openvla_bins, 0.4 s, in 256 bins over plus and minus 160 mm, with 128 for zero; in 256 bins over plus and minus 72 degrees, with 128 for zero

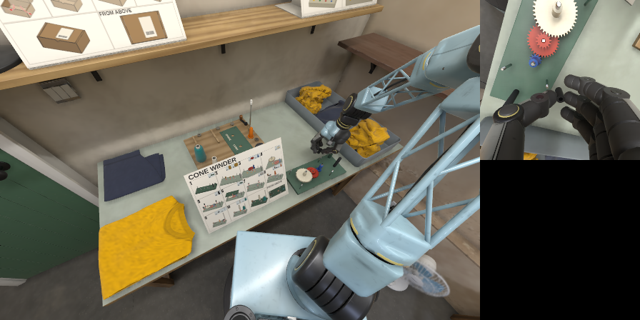R 412 -58 902, -11 51 85, -75 -60 26, 9, tips 0 -17 175, 30 15 177, 0 16 178, -30 13 177. Base. Camera 1595, 0 -59 -81

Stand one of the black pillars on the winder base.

140 136 130 128 128 128 0 128 128 128 128 128 128 128 128 128 128 128 128 128 128 128
